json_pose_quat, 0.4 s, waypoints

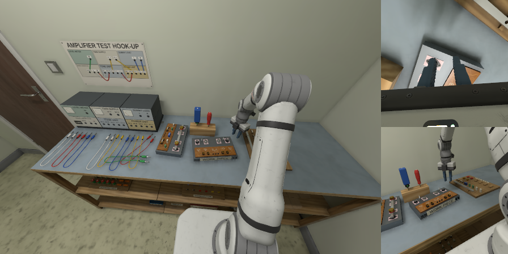R 607 -93 107, 0 0 -100, -80 -60 0, 29. Base. Camera 6 157 717, 73 6 -68, 9 -100 0
{"arm": {"position": [0.607, -0.093, 0.107], "rotation": [0.001, -0.895, 0.446, -0.002], "gripper": 0.029}, "base": [0.000, 0.000, 0.000]}

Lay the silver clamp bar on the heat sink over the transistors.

{"arm": {"position": [0.599, -0.165, 0.107], "rotation": [-0.001, -0.984, 0.179, 0.002]}}
